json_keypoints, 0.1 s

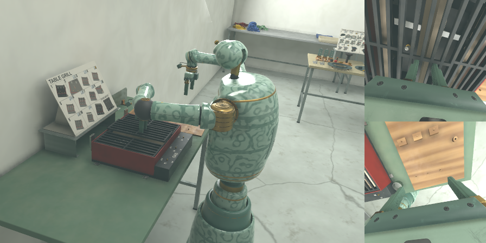R 391 -395 240, 1 0 -100, -1 -100 0, 110. L 498 35 135, 1 1 -100, 1 -100 -1, 32. Base. Camera -115 1488 925, 24 -87 -42, -95 -31 10
{"right": {"points": [389.5, -394.4, 360.1, 391.0, -329.5, 240.0, 390.3, -459.5, 240.2]}, "left": {"points": [497.1, 34.5, 255.0, 498.2, 9.4, 134.8, 497.9, 61.2, 135.2]}, "base": [0.0, 0.0, 0.000]}

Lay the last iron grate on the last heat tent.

{"right": {"points": [388.7, -394.4, 360.3, 390.3, -329.5, 240.2, 389.6, -459.5, 240.4]}, "left": {"points": [496.6, 34.2, 251.2, 499.7, 25.3, 131.2, 499.5, 45.3, 131.4]}}
